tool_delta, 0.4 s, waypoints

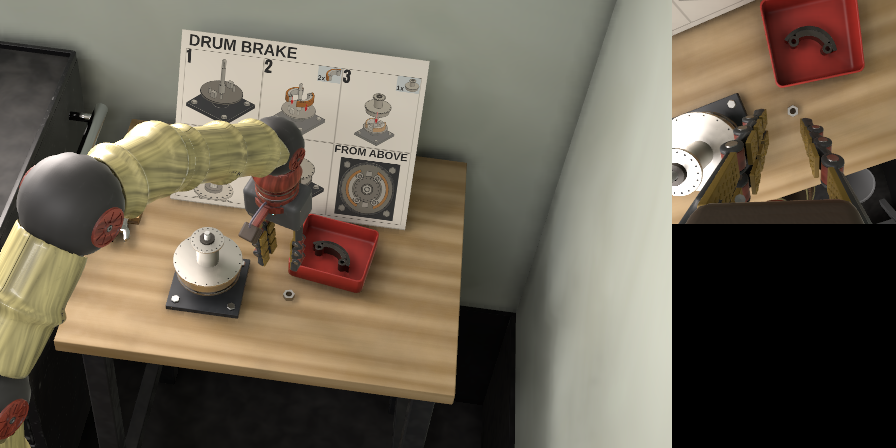R 4 1336 1106, 6 99 12, 91 0 -42, 37. Base. Camera 1447, 5 75 66, 100 -7 0

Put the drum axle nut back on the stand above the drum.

R499515555500485501495 B500500500
